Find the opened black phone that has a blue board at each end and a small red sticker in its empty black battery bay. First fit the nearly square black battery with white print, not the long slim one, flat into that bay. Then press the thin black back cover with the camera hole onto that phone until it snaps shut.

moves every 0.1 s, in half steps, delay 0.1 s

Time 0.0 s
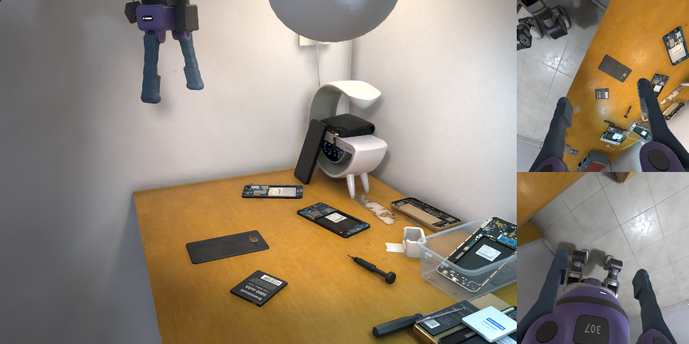C520 R436546312500600500456500410100e386501249 L468529421500600500544500590100e403467466

hold
L500502500
L501508503500502500500
L500518504501504503500e510522513
L502530505501506503500e516540519
L504542506501506503500e519550523
L504550506501508503500e522564526
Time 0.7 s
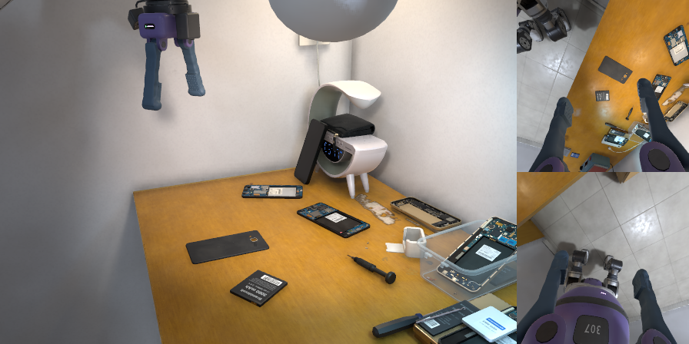C520 R436546312500600500456500410100e386501249 L469533421499600500547500588100e405472469

L504558506500510500500e524576527
L503566503500510500500e522588526
L503570499500508500500e521596522
L504572495501508498500e519606518
L506570491499506497500e514606512
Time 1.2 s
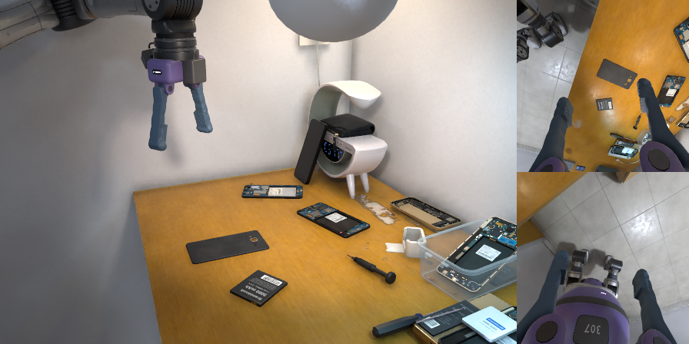C520 R436546312500600500456500410100e386501249 L469550422498600501554501584100e411494475

Re502500501 L503568488497504497500e511604504
L500566485498504495500e505602498
L500558483498502495500e504600491
L498552484e500588489
L498544484497500497500e496574488
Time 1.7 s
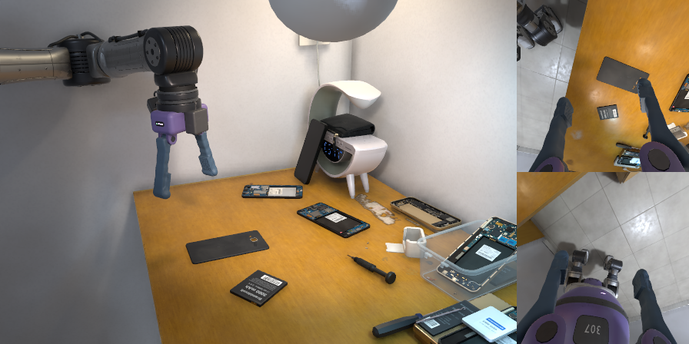C520 R436546312500600500456500410100e386501249 L470568419501600499557500582100e413524476

L499534487498498495500e494560487
L498524488e496546488
L499516493e497530492
L499508497
hold
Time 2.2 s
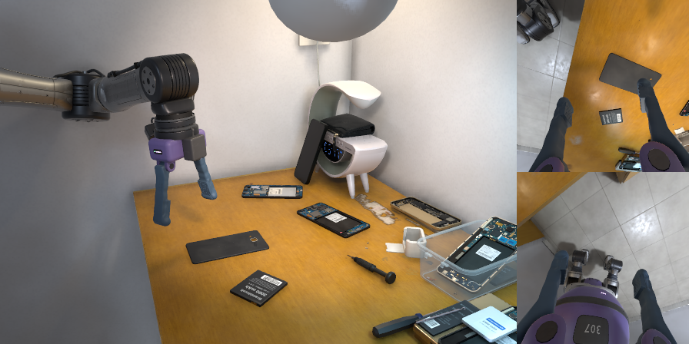C520 R436546312500600500456500410100e386501249 L470577416504600497557500582100e412539473

hold
L516504487501500503500e522494489
L534508475504500506500e546508467
L549510464508502512500e567544430
L557514454512504518495e582550404
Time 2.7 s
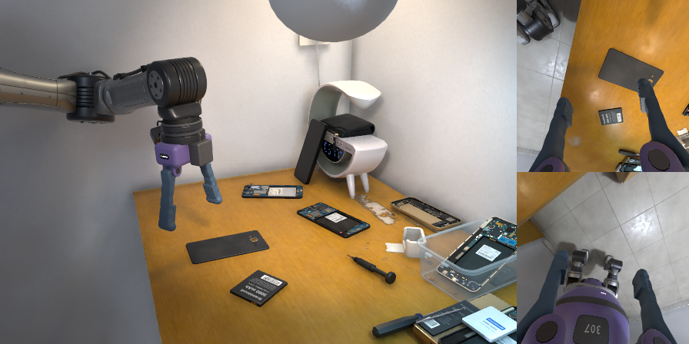C520 R436546312500600500456500410100e386501249 L473578413502600499557500582100e417540469

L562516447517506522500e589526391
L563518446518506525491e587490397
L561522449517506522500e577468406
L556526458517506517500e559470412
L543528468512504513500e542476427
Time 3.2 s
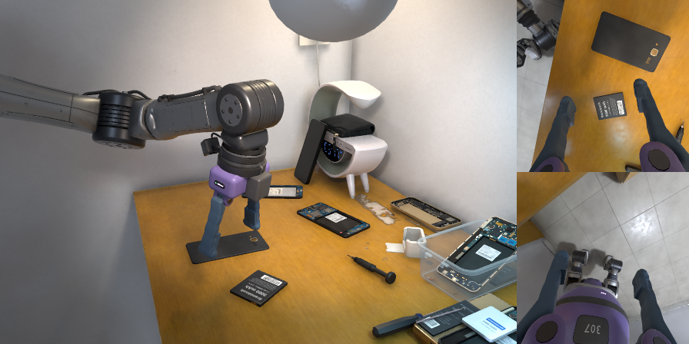C520 R436546312500600500456500410100e386501249 L490583399480597514561501579091e440543442

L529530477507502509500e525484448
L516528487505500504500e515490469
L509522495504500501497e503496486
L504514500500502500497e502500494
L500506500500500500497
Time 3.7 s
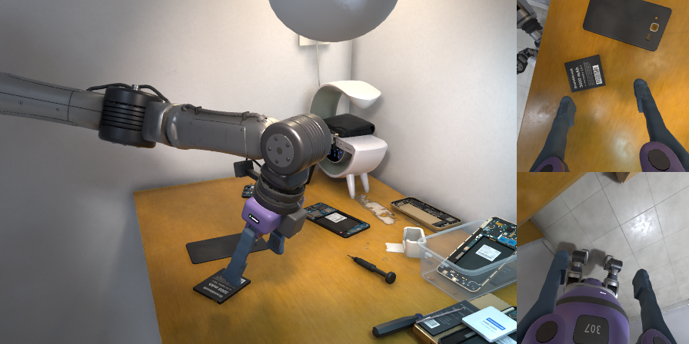C520 R436546312500600500456500410100e386501249 L497590394472593522562500578091e448539428

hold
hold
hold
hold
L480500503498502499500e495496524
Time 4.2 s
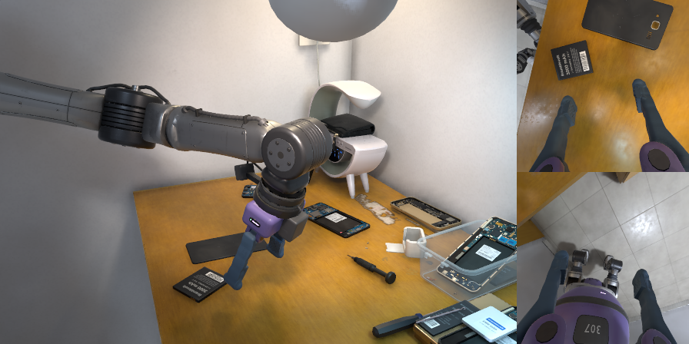C520 R436546312500600500456500410100e386501249 L497591394472593523562500578088e448539428

L454500507e486490550
L435500512500502500500e481482563
L425502511e478478565
L432502509e481478553
L447500509499502502500e482486540
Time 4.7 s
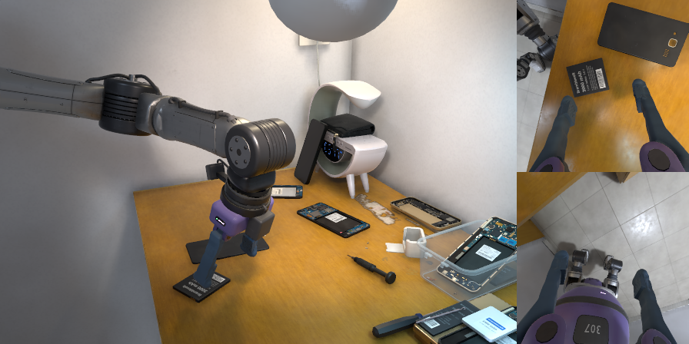C520 R436546312500600500456500410100e386501249 L484591395474594523564499577088e444536441

L463500507e488494523
L474500505
L486500503
hold
hold
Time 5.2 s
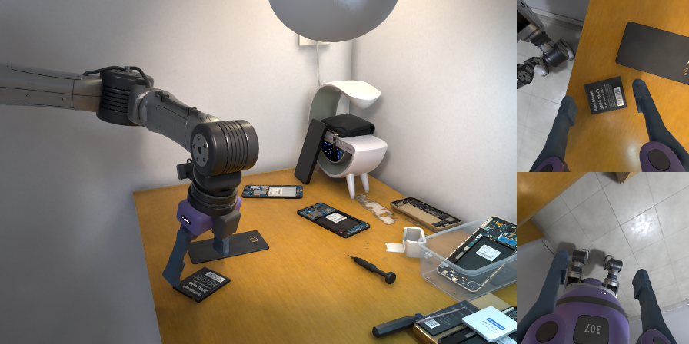C520 R436546312500600500456500410100e386501249 L475591397473594523565500576088e440533448

hold
L501518498500500500497
L500534500500500500492
L500534500
L500524500
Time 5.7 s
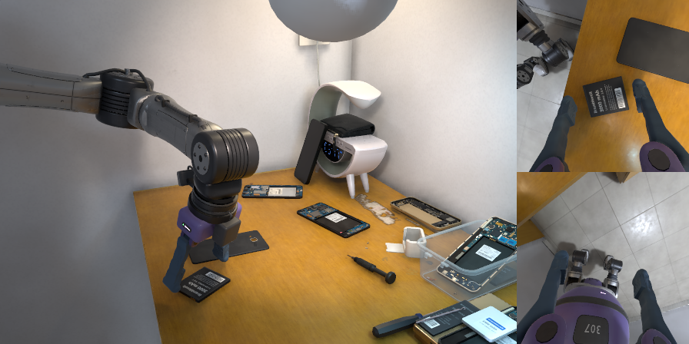C520 R436546312500600500456500410100e386501249 L475595397473594523565500576087e440535447

L500514500
L500506500
L500502500
L500502500502500501484
hold
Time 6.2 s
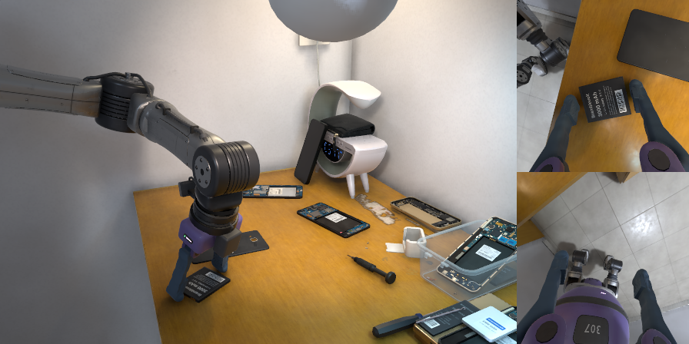C520 R436546312500600500456500410100e386501249 L475598397473594523564500576080e440536447

L500502500500500500500
hold
hold
hold
hold
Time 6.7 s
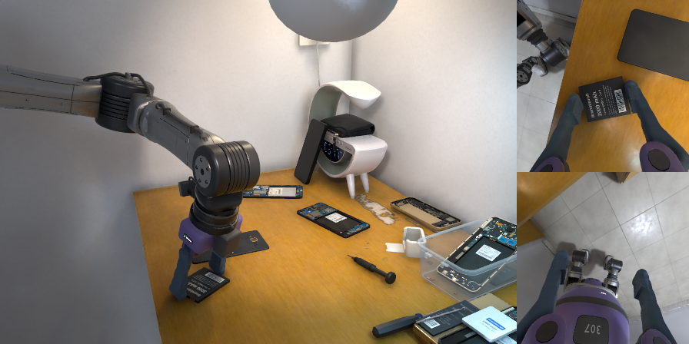C520 R436546312500600500456500410100e386501249 L475598397473593523565500576068e440536447

hold
L503484503
L509466510500502500500
L528450522500516500500
L546446536500532500500
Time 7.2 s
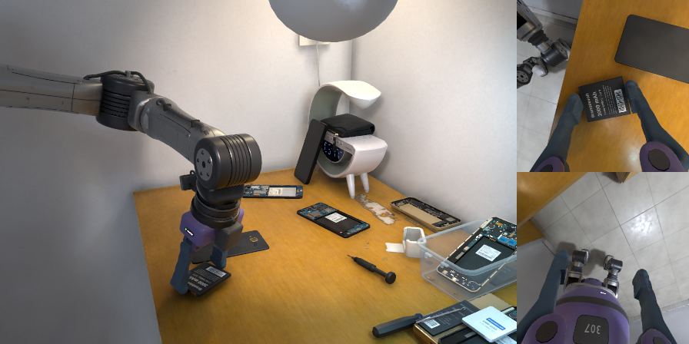C520 R436546312500600500456500410100e386501249 L476594398473594523565500576068e440535447

L569456549500548500500
L581472561501562498500
L585484562501570498500
L583492561501574498500
L580498558501574498500e498480510
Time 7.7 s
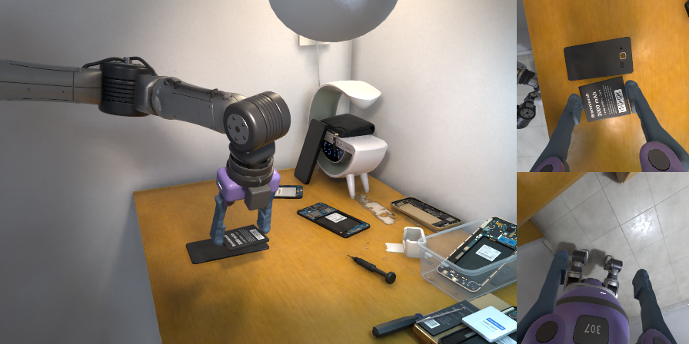C520 R436546312500600500456500410100e386501249 L494584412487594533593500537068e442529447

L577500555501574498500
L577500555501574498500
L579502556499574497500
L581504556499572497500
L581504556499570497500
